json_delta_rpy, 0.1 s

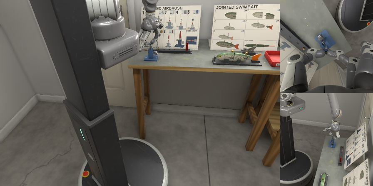R 509 211 928, -4 0 -100, -100 9 4, 4, tips 0 -15 157, 30 111 168, 0 12 159, -30 110 168. Base. Camera -343 -645 1471, 51 60 -62, 73 -68 -7

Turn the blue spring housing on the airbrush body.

{"arm": {"grip": 0.04, "thumb": {"thumb_x": 0.0, "thumb_y": -3.0, "thumb_z": 0.5}, "middle": {"middle_x": 0.0, "middle_y": 3.2, "middle_z": 0.6}}}
